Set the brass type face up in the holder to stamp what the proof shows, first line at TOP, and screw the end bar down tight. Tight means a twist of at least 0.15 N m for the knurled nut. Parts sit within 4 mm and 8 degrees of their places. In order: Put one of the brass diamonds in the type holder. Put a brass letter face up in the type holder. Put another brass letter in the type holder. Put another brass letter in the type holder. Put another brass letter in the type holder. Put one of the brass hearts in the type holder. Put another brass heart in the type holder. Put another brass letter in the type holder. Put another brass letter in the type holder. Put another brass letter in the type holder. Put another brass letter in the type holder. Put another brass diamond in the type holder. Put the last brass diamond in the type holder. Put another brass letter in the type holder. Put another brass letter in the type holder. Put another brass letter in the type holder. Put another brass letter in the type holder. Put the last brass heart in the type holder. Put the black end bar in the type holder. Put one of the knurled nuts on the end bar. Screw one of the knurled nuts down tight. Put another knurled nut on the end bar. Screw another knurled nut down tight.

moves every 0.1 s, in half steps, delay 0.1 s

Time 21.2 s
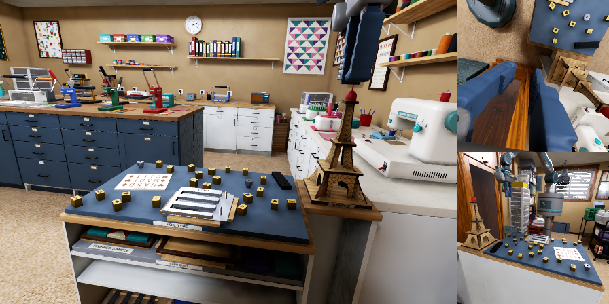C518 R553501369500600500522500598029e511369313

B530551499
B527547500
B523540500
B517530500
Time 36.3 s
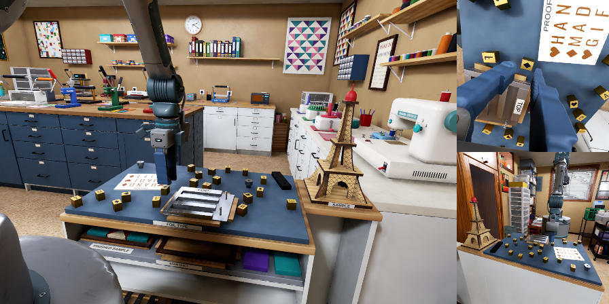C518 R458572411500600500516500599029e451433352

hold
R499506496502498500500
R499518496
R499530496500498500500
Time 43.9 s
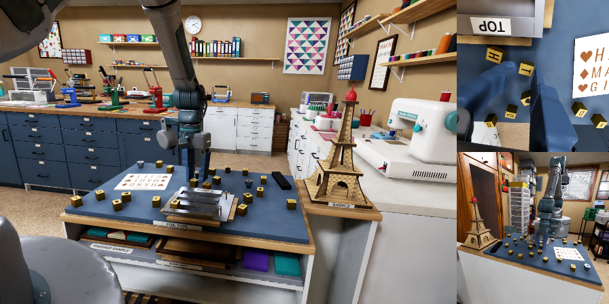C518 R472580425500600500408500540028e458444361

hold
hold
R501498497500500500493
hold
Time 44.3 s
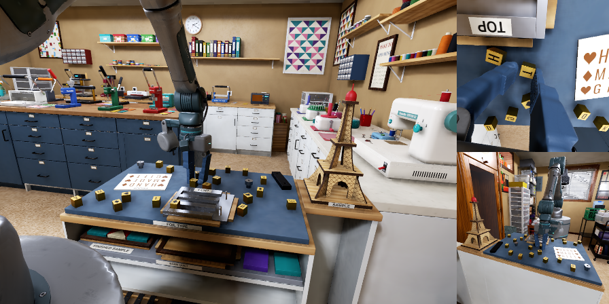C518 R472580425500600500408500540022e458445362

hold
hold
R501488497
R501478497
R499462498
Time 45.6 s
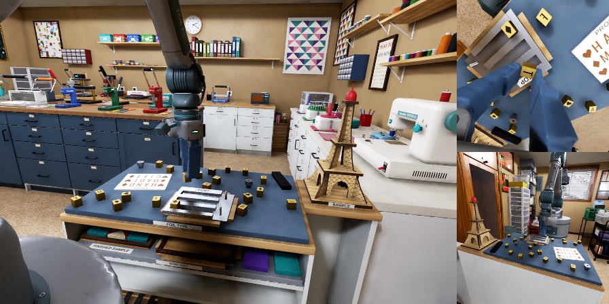C518 R474566400502600495464506593021e457428346

R504512420494574500500
R502518446496552500500
R502520464496532500500
R500512482496514500500
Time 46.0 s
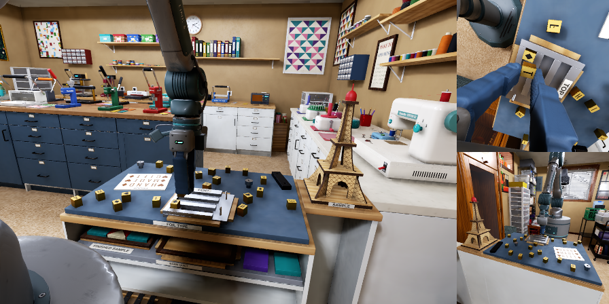C518 R475569386499600491512509599021e459425341

R499502492498504500500
hold
hold
R500512498
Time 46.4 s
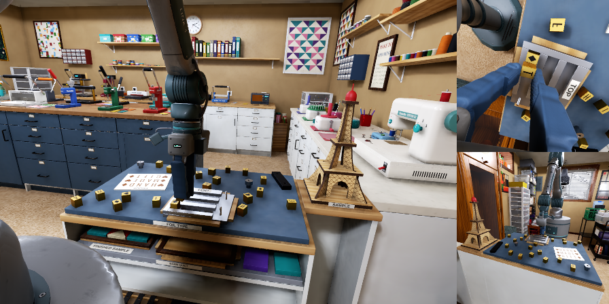C518 R475570384499599490516510598021e460425342

R502526498
R502524500
R500516500
R498510500
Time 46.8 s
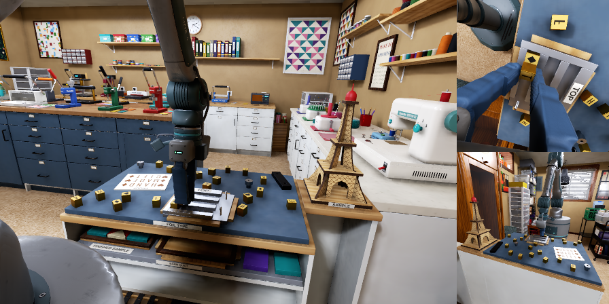C518 R475574384498599490516511598022e461428344

R496506501504500499500
R496504501508500499500
R494506499512500498500
hold
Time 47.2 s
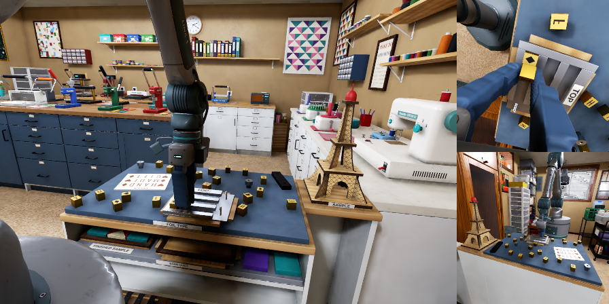C518 R475576385499600493516507599021e461428345

hold
hold
R500498498
hold
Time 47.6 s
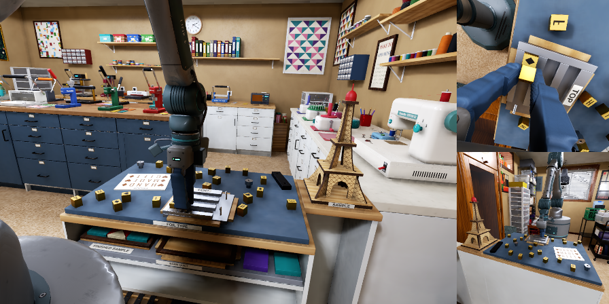C518 R475577385499600496516505599021e461428344

hold
hold
R498498500500500500503
hold
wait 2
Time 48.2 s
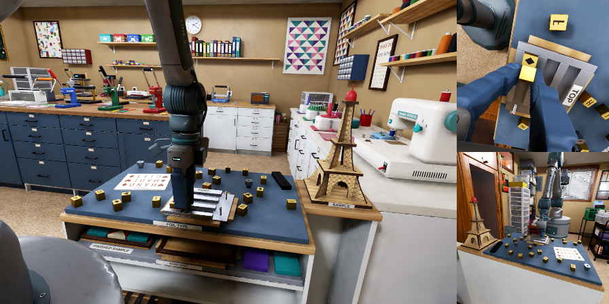C518 R475577385499600495516505599023e461428344

R500496498
hold
hold
hold
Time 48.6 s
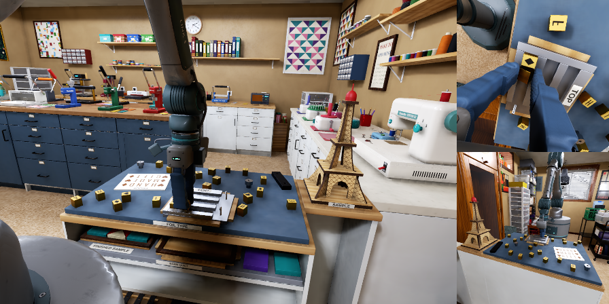C518 R474576385499600495516505599024e461428344

hold
R499488496
R497476496
R497462496
R498456498502496500508
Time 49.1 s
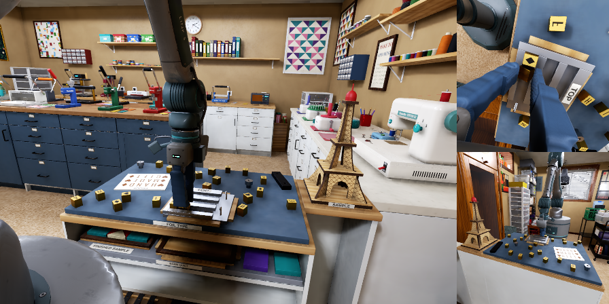C518 R474574384499600495516505599024e460426343

R500468498500480500500
R501486496500458500500
R501498492500430500500
R500498490500410498500
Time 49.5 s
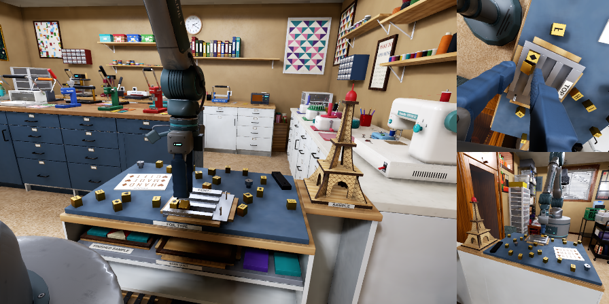C518 R474568384500600496500504600032e459423338

R499496490498402498500
R501496490498400499500
R501498489500400500500
R501498490500400500500
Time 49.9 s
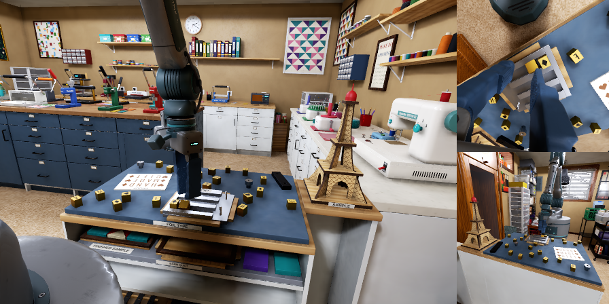C518 R475568383503600496435505576032e458422337

R500498490499400498500
R500498491499400498500
R499498490500400500500
R501498490500400500500
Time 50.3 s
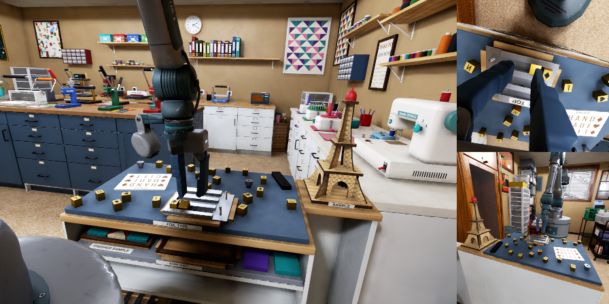C518 R475568381505600499401505512032e457421335

R501498490500400498500
R501498490499400498500
R500500491498400499500
R500502490500402500500
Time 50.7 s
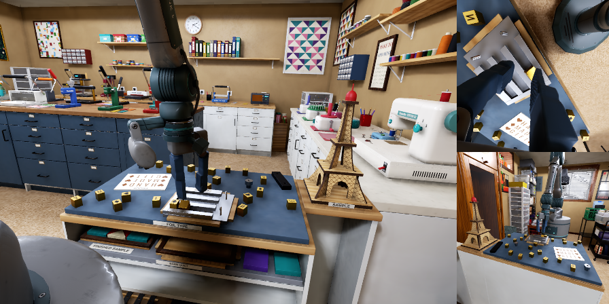C518 R475568379504600503419505442032e458420333

R499504490500414500500
R499504491502430499500
R500504496502450499500
R499504496500468500500
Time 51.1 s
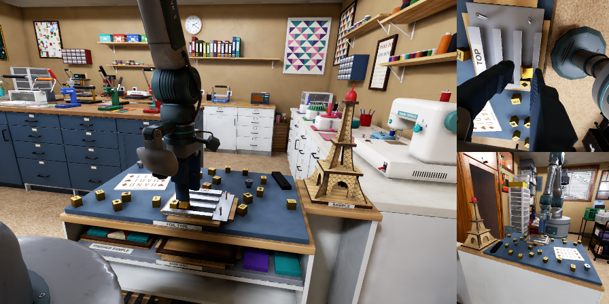C518 R475569377501600505469505405032e459420333

R499502496500484498500
hold
R500498498500500500500
hold
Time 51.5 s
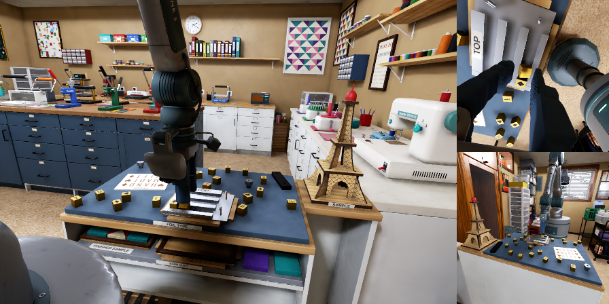C518 R475570377501600505484506401032e459420333

hold
R498510498
R498522498
R500526498
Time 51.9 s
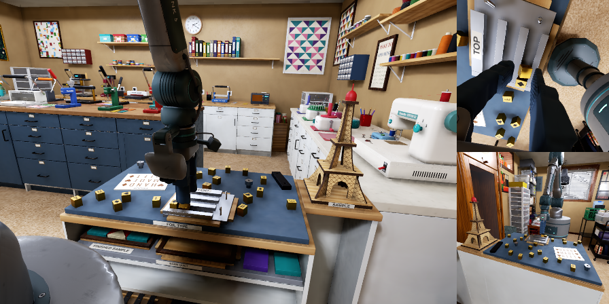C518 R475571377501600505484505401032e460421334

R500522500500500500497
R500514500
R500506502
hold
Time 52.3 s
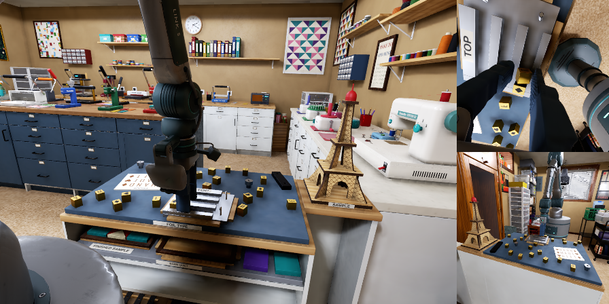C518 R475576377501600505484505401032e461424339

R500498500
R500498500500500500491
hold
hold
